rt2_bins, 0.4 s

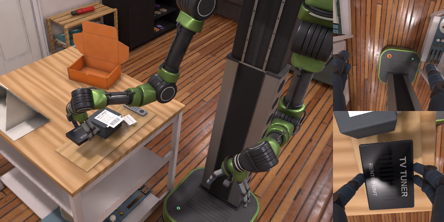R 488 -452 113, -17 -1 -99, 1 100 -1, 80, tips 0 -49 145, 12 48 147, -12 48 146. L 366 174 117, 5 0 -100, 4 -100 0, 126, tips 0 75 145, 12 -74 147, -12 -74 147. Base. Camera 1098 394 1051, -64 -45 -63, -61 79 6

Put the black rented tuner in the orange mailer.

0 136 99 136 137 63 46 123 128 128 128 128 128 128 128 128 128 128 128 128 128 128 128 0 128 128 128 128 128 128 128 128 128 128 128 128
